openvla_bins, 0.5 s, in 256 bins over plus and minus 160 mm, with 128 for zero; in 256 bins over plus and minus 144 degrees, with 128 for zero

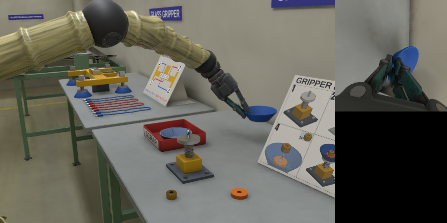R 279 -2 1248, 64 76 9, 74 -58 -33, 9. Camera 458, -3 -96 -27

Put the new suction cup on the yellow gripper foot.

57 116 62 128 129 128 1
